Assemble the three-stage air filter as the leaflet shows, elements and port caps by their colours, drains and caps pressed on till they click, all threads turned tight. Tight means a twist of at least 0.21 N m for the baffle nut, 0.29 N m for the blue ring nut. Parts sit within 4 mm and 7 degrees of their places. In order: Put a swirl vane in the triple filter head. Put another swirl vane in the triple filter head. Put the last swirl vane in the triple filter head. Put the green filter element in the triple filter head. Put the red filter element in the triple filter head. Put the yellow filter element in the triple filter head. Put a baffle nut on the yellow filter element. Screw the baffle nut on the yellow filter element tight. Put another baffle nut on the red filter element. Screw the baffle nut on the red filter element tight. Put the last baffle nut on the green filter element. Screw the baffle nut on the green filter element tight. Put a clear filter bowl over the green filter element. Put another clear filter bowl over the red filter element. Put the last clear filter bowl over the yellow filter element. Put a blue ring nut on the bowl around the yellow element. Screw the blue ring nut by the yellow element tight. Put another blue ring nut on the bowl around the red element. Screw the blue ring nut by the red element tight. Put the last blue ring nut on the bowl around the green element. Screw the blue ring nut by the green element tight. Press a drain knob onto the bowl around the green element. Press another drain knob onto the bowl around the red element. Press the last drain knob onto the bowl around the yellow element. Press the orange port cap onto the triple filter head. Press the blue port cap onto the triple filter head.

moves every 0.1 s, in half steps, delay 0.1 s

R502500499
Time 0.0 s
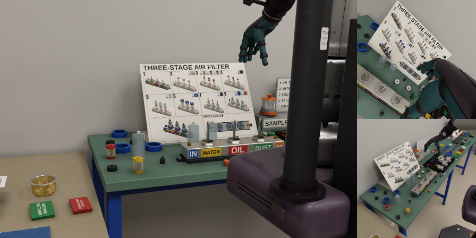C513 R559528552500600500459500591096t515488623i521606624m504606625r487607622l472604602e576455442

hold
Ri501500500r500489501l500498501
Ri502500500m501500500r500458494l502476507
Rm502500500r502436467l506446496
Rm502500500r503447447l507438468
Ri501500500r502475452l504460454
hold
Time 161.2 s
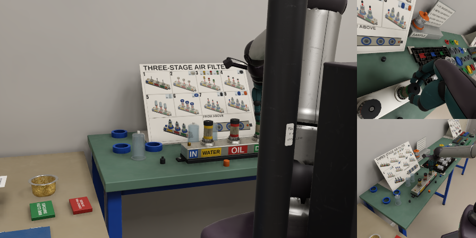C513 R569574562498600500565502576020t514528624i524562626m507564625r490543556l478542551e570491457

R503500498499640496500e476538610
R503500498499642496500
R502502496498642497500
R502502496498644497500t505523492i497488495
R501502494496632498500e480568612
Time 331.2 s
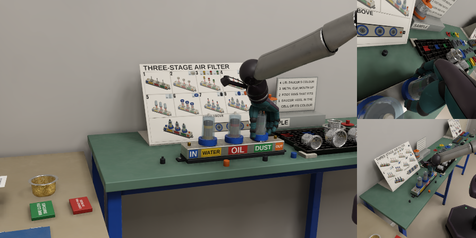C513 R569588563499600500573501568049t517513625i522576625m503578626r488570622l472571609e608504485

R508500494499650498500t499540488
R506500495499634498500
R505498494497612500500t498539490i499478495m501485496
R504498495497576500500t499519497i499489498m501493498r500498500
Rt501500500i500501500m500501500r500501500
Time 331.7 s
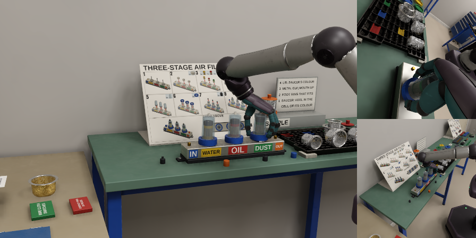C513 R570588563500600501598500482049t516513625i522576625m504578626r488570622l472571609e595517498

R502498496497512500500t501498500i500503500m500502500r500503500l500503500
R502498496500494500500t501496500i500504500m499504500r500505500l500505500
R502498499500474500500t499492499i499510500m500510500r500513500l500516500
R500494500500454500500i499511500m500508500r500513500l501513500
R501494502500424500500t498498500i499505500m501504500r500510500
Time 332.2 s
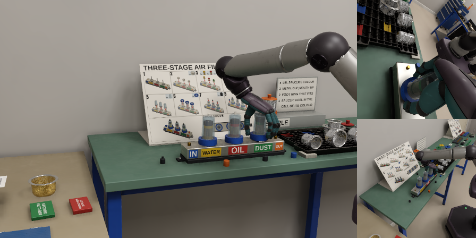C513 R570588562500600500598500478064t517506624i522584625m503585626r488579622l472582610e595517497

R498494501500394500500t499502500l500503500
R499496498500370500500t499504501l499503500
R498496497500358500500r500501500
R498496497500352500500
R496498495502350499500t500501500
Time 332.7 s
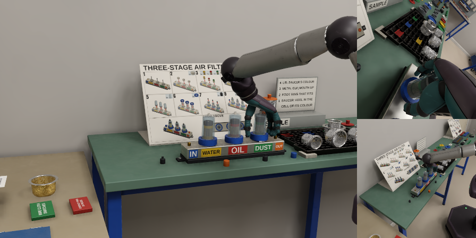C513 R569587562500600499586501552065t515507625i521586625m504587626r487586622l472589609e607504485

R498498494503348500500
R498500491501348502500
R498498491501356502500
R501498492501370502500
R501498492501382502500
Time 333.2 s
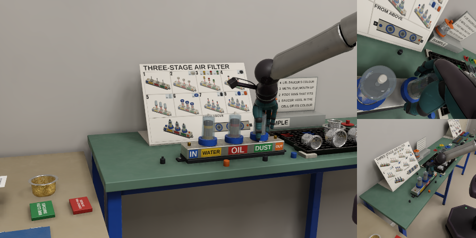C513 R568587562500600498501502600064t515508625i521586625m504587626r487587622l472589609e631492483

R502496493502396503500
R503496498502408503500
R504494499502418503500
R506494501502424503500
R506496501502424503500
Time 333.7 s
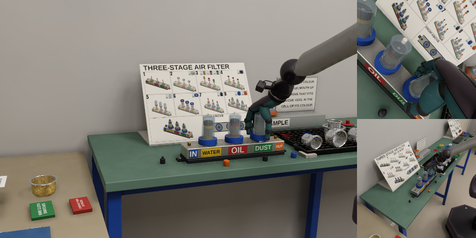C513 R568588560501600499438502578064t515508625i521586625m504587626r487587622l472589609e643490489

R504496499502422503500
R503496500501418502500
R503494500500404503500
R504494499500390503500
R504494499498374504500
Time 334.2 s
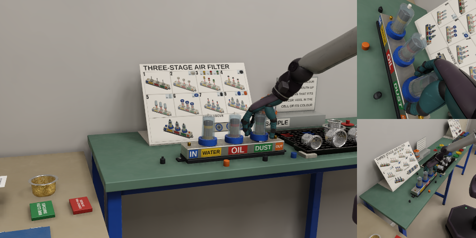C513 R569588560502600500405502532064t515508625i521586625m504587626r487587622l472589609e648492501

R504494499498362504500
R506498501498356504500
R508500501497354502500t500501500i500498500m500498499r500498500
R510502503497368502500t500504500i500495500m500495499r500495500l500497500
R510502503497390500500i500495500m500495500
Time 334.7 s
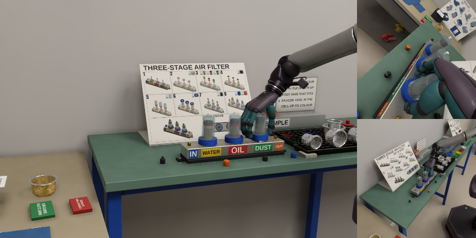C513 R569587560500600501419501441063t515508625i521586625m504586625r488586622l472589609e647502524

R507502502497424500500t500504500i500495500m500495500r500495500l500497500
Rt500499500i500495500m500495500r500495500l500496500
Ri500495500m500495500r500495500
Rt499498500i500495500m499500500r500495500l500496500
Ri500499500m500501500r500495500l500497500
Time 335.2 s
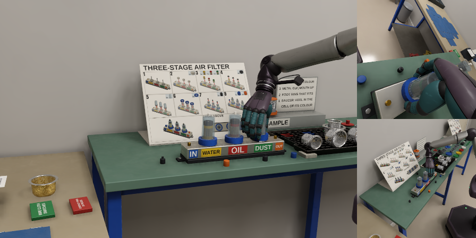C513 R570588561500600500450500414055t516509625i521578625m504579625r488578622l472582610e643508532

Rt500512499i500495499m500497499l500494500
Rt501527496i500487498m501492499
Rt503540490i499479495m500488497
R502498499500506500500t503539490
R500498497500528500500t503540489i499476495m500485497r500497500l500496500
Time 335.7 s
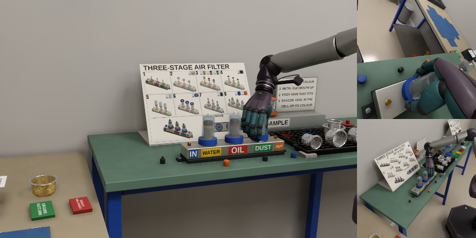C513 R570588561500600500450500414050t516513624i521577625m504579625r488574622l472576610e643508532

R500498497500556500500i499476494
R499498496500592500500
R498500497502622499500m501485496r500494498
R496500498503640500500
R497500500501646502500
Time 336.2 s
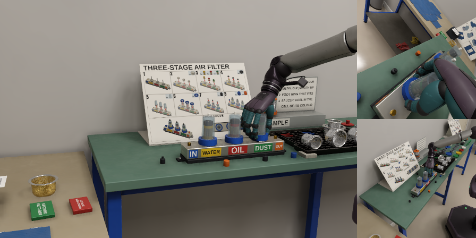C513 R569588560501600500413501450049t516513625i521576625m503578625r487571621l472572610e649498519

R501498502501638502500
R501500502501628502500t502541488i499478495m501486497r501497500
R504500502501614502500
R504500502501600502500
R503500500501588502500
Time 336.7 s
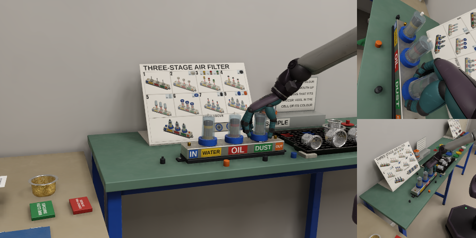C513 R568588561501600499407501537049t516514624i521577625m503579626r487572622l472572610e648491498

R503500500502580499500t501539489i499476494r500495499
R503500500502576499500
R503500500502576499500
R504500499502578499500
R506500501500588497500
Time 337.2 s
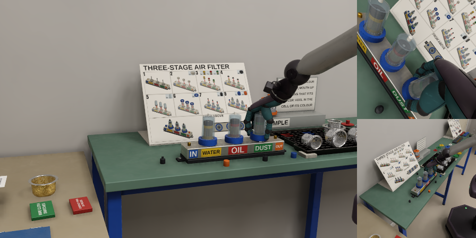C513 R568588561499600499441500581049t516514624i521577625m503579626r487572622l472572610e641490488

R506500501500600497500
R507500502502614496500e411524463
R507500502502630496500
R507498502502642496500
R508498501502650496500
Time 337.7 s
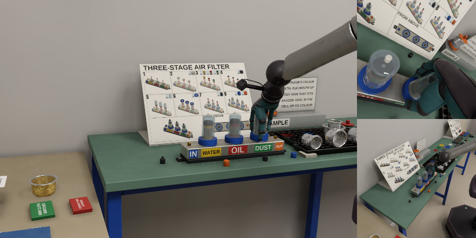C513 R568588562499600499511501599049t516514624i521577625m504579626r487571622l472572610e624495481

R510500500502652496500
R509500498500652497500t500539488m501484495r501495499
R509500498499650498500
R509500495497650500500
R508500494497644500500
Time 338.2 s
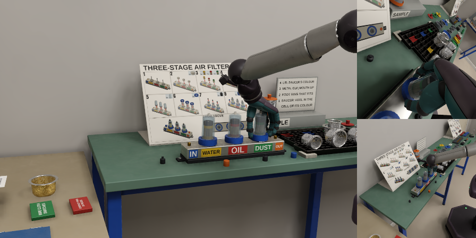C513 R569588563499600501592500540049t516513624i521576625m504578625r487570622l472572610e600510487

R506498495497622500500t499541488m501486496r500497499
R504498495497592500500t499528495i499485497m501491498r500498500
R504498495497554500500t500507500i500497500m500498500r500499500
R502498496497522500500t501499500i500502500m500501500r500501500l500502500
R502498496500500500500t501497500i500504500m500503500r500504500l500504500
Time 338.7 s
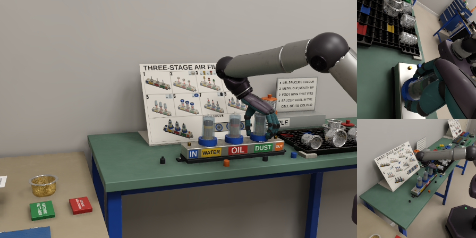C513 R570588562500600500596500472052t516511625i522577625m504578625r487571622l472572610e594519498

R500498497500484500500t500494499i500507500m500507500r500509500l500510500
R502496499500462500500t499493500i499510500m500510500r500513500l501513500
R501494502500438500500t498496500i499507500m500505500r500512500l501510500
R500494500500406500500t499501500i499503500
R498494501500378500500t499503500l500503499
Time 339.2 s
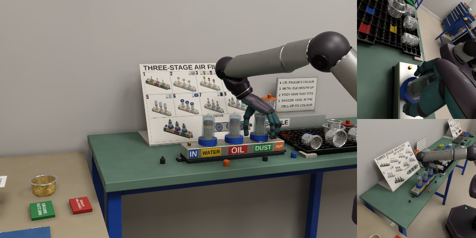C513 R570588562500600500600500493068t516504624i521587625m504587625r487585622l473587610e596515493

R499496498500360500500i500499500
R498496497500352500500t500502500
R498498497502350499500t500501500
R496498495503350500500
R497500492503348500500
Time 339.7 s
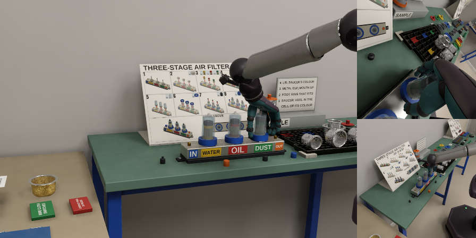C513 R569587563500600499564501577064t515507624i521586625m504586625r487586622l473589609e614500481

R498498491501352502500
R500498490501364502500
R501496492501378502500
R502496493501392502500
R502496496502404503500
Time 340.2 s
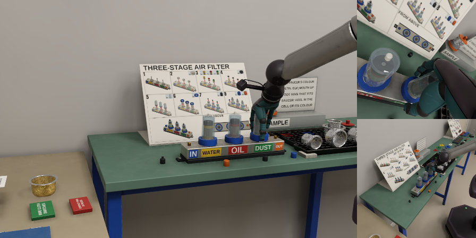C513 R568588561501600498475502597064t515507624i521586625m504586625r487586622l473589609e635491484

R504496499502414503500
R503494500502422503500
R506496501502424503500
R506494501502424503500
R506494501502420503500
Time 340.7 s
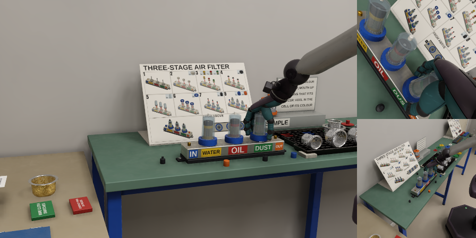C513 R569588560501600499426502567064t515507624i521586625m504586625r487586622l473589609e645490492

R503494500500410503500
R503496500500396503500
R503496500498380504500
R504496499498366504500
R506496501498358504500
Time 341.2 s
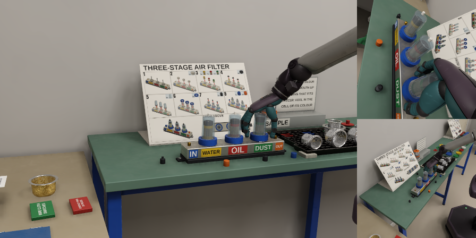C513 R569588560502600501400502505064t515507624i521586625m504586625r487586622l473589609e648494508

R508498501497354502500
R510500503497360502500t500505500i500495500m500495500r500495500l500494500
R510502503497380500500
R507502502497410500500t500505500m500495500l500494500
R506500501499446498500t499500500i500495500m500495500r500495500l500494500
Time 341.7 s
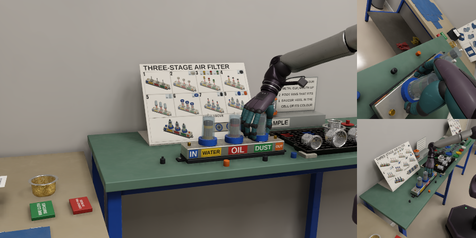C513 R570588561500600501436500423057t516510624i521582625m504582625r487582622l473583609e644506529

Ri500495500m500495500r500495500l500494500
Ri500495500m500498500r500495500l500494500
Rt500501500i500499500r500495500
Rt501514499i500495499m500497499
Rt502530495i500487498m500493498
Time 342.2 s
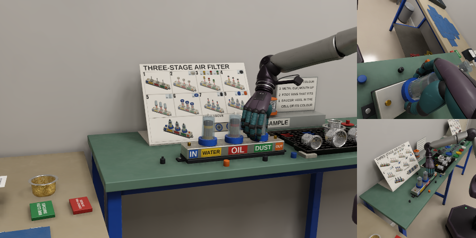C513 R570588561500600500450500413054t515510624i521578626m504580626r487575622l473576609e642508531

Rt503542489i500479495m500488497
Rt503539489
R500500497500518500500t503540489i499477495m500485497r500497500l500498500e503490488
R500500497500540500500
R499500496500576500500l500498500
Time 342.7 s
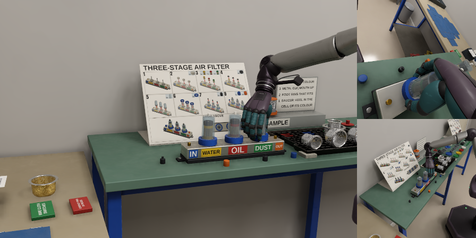C513 R570588561500600500446500416050t516514624i522578625m504579625r487573622l472575609e643506529

R498500497501608502500t503540488i499477495m501485496r501494498
R498500497501630502500
R499500498501640502500r500496499
R499500498501642502500
R500500500501642502500
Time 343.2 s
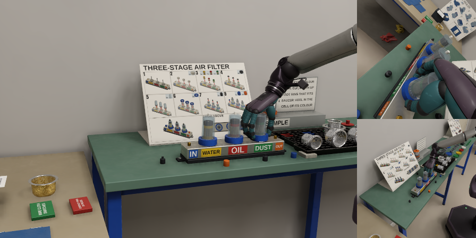C513 R569588560501600500403501477049t516513625i522577625m504579625r487571621l472573609e649495511

R501500502501628502500
R501500502501612502500
R503500500501596502500
R503500500501584502500
R502500499501578502500
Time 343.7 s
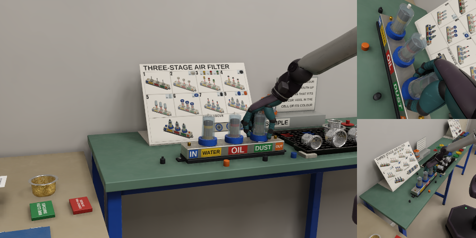C513 R568588561501600499417501555049t516514624i522578626m504579625r487571622l472573609e645490494

R502500499501576502500
R503500500502576499500
R503500500502584499500
R504500502502594499500e430512453
R504500502503606498500
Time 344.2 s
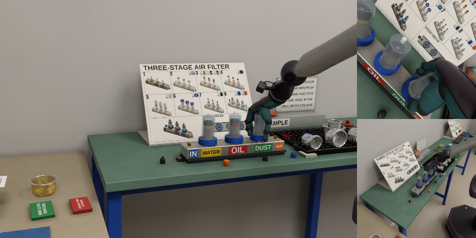C513 R568588561499600498457501590049t516514624i522578626m504580625r487571622l472573609e636491485

R505500504503622498500
R505500504503624498500
R506500501503612498500
R506500501502588496500
R504500499500562497500
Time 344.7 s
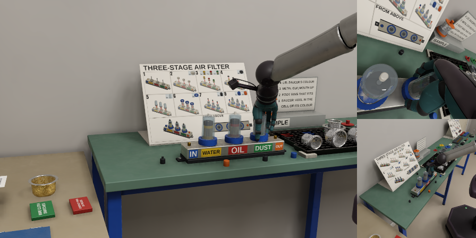C513 R568588562499600500532501595049t516514624i522578626m504579625r487571622l472573609e618497479

R504500499500544497500t501540488i498476494r501497499
R506500498499534498500
R506500498499530498500
R506500498499530498500
R506500498500528497500
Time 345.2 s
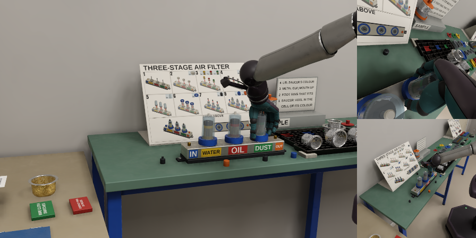C513 R568588562499600500559500581049t517514624i521578626m504579625r487571622l472573609e611501480

R506500498500528497500
R506500498499528498500
R506500498500528500500
R506500498500528500500
R505500496499528498500t500540488r501496499
